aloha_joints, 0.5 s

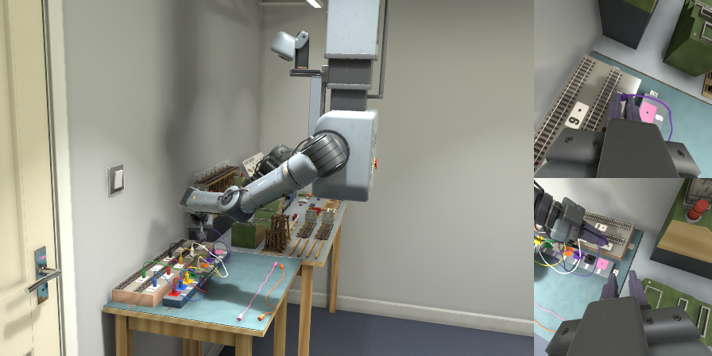R joints -3 67 -3 121 -55 -18 76, 473 -329 197, 56 32 -77, 51 -86 0, 22. L joints 52 -10 -51 41 -52 -26 27, 577 -196 89, 16 -59 -79, -96 -26 0, 10. Torso joints 640. Base. Camera -160 1652 735, 24 -95 -20, -97 -25 3
[0.914, -0.179, -0.889, 0.715, -0.900, -0.448, 0.475, 0.11, -0.049, 1.174, -0.049, 2.112, -0.956, -0.318, 1.333, 0.24, 0.640, 0.000, 0.000, 0.000]

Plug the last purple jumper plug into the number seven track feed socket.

[0.917, -0.183, -0.887, 0.692, -0.898, -0.435, 0.464, 0.00, -0.050, 1.174, -0.048, 2.113, -0.956, -0.317, 1.333, 0.24, 0.640, 0.000, 0.000, 0.000]
